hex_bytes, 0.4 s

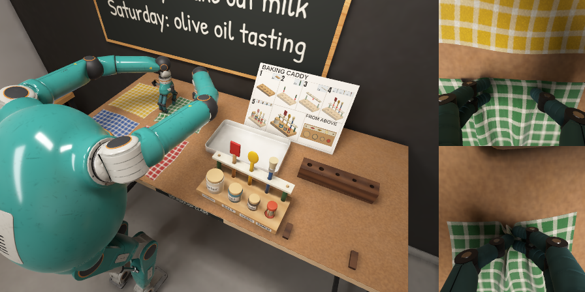R -85 812 998, 0 100 -1, -47 -1 -88, 0, tips 0 -6 142, 12 9 145, -12 8 144. L -262 812 1095, -1 100 -1, 47 1 88, 58, tips 0 36 145, 12 -39 146, -12 -40 146. Base. Camera 828, 0 71 70, 100 0 0

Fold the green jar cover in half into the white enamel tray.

800800800800800800FFF800800800800800800800800800800800800800800800F7380064A78C80096C7C18009687C0800800800
